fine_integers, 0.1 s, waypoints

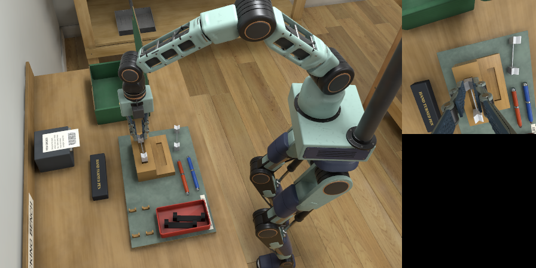R 602 85 108, 1 0 -100, -97 -26 -1, 18. Base. Camera 427 920 1118, -2 -64 -77, -100 -1 3
60164,8547,10823,-24922,19095,-116,1776,0,0,0

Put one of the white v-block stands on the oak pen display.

60184,8646,10310,-25004,19012,-180,949,-7,-7,-1
